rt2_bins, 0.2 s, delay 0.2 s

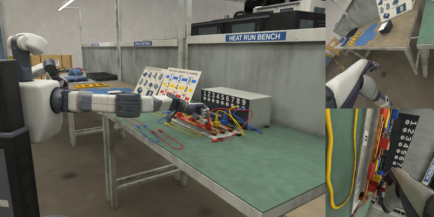R 252 -857 885, -33 -82 -47, 92 -39 3, 0, tips 17 36 106, 18 57 109, 7 45 63, -10 43 56, -22 42 51. L 582 128 944, 0 0 -100, -100 0 0, 96, tips 15 12 123, 21 -106 124, 4 -106 125, -13 -107 122, -28 -104 102. Base. Camera -1006 -824 1252, 96 16 -23, 16 -99 0

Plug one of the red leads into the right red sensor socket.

0 130 133 131 128 128 128 234 128 127 128 128 129 128 128 128 128 128 128 128 128 128 128 128 128 128 128 128 128 0 128 128 128 128 128 128 128 128 128 128 128 128 128 128 128 128 128 128
